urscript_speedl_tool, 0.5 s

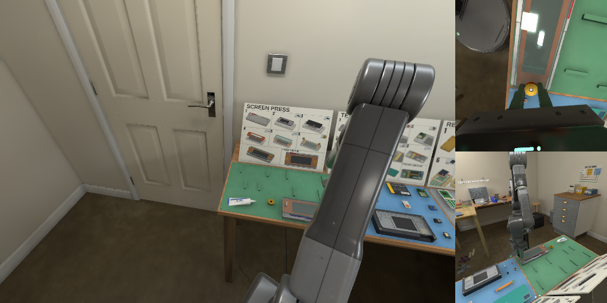R 423 678 484, 0 100 0, -6 0 100, 25. Base. Camera 726, 0 63 78, 100 0 0

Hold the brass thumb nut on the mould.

speedl(in_tool([0.000, 0.000, 0.001, 0.01, 0.00, 1.97]), a=5)
rq_move(255)
set_base([0.000, 0.000, 0.000])
